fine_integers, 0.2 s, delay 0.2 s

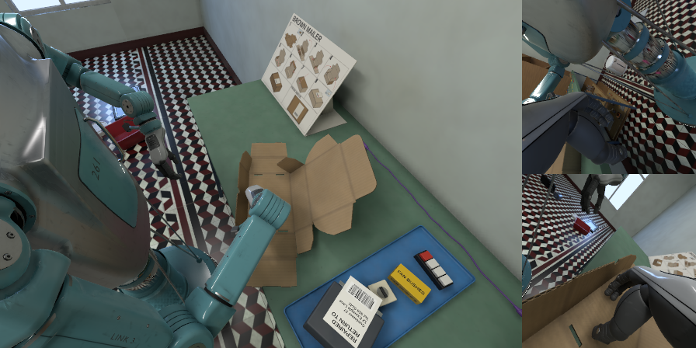R 418 -92 818, 8 0 -100, 16 99 2, 54, tips 10 10 124, 21 78 125, 4 79 125. L 242 163 840, 33 -8 -94, 23 97 0, 50, tips 15 -15 125, 21 -80 126, 4 -79 125. Base. Camera 279 -422 1467, 26 55 -79, 89 -45 -2
41784,-9233,81752,2483,30488,171,5424,982,959,12428,2086,7844,12520,418,7921,12515,24172,16309,83985,3219,27801,-550,4963,1549,-1492,12457,2091,-7973,12563,408,-7937,12512,0,0,0

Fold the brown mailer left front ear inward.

39796,-7708,80950,878,30643,335,3297,1556,2586,12315,2078,7078,12402,418,7505,12415,24193,16319,84001,3240,27805,-562,4949,1556,-1458,12460,2092,-7967,12565,415,-7952,12548,2,19,0
